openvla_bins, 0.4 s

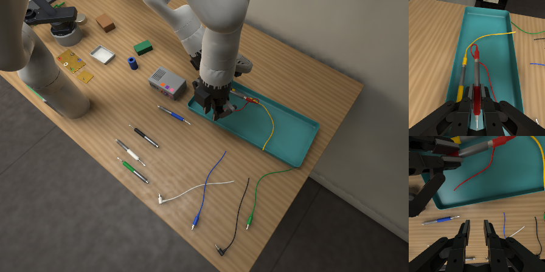R 21 -70 623, -4 46 89, 72 63 -29, 26. L 65 -157 704, 53 62 58, -48 78 -39, 11. Camera 654, -2 -40 -92

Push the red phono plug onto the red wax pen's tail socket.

104 119 139 138 98 43 77 136 132 154 136 137 136 0
